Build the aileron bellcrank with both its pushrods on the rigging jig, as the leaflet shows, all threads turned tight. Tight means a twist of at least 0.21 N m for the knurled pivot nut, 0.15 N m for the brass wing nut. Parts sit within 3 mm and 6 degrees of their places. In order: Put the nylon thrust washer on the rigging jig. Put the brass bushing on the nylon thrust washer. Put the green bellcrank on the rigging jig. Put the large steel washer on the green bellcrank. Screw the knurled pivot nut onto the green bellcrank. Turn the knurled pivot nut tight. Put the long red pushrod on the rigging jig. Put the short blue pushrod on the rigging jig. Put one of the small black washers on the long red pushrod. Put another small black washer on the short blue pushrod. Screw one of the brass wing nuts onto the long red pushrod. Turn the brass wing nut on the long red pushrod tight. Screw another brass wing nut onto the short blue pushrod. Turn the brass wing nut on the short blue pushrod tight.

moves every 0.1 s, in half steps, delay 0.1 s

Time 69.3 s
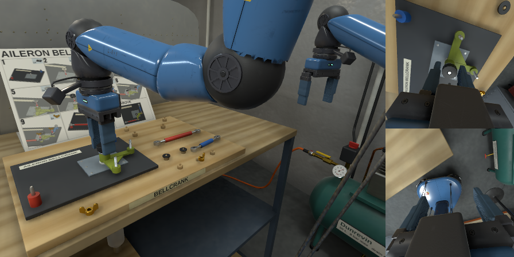C521 R596542429500600500594500535094e627506359 L449556372500600500580500441037e514504325

L500498500500396500500
L500498500500396500500
L500500500500396500500
L502500499500396500500
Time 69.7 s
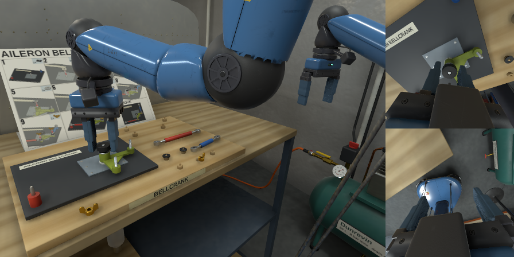C521 R596542429500600500594500535094e627506359 L449556372500600500599500517037e514504325

L502500499502396499500
L500500500502396499500
L500498500500396500500
L500498500500396500500
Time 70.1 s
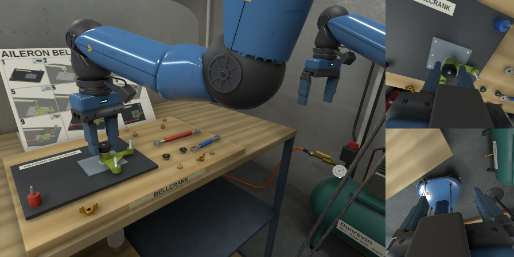C521 R596542429500600500594500535094e627506359 L449556372500600500557500582037e514504325

L500500500500396500500
L499500498500420500463
L500500500500462500500
hold
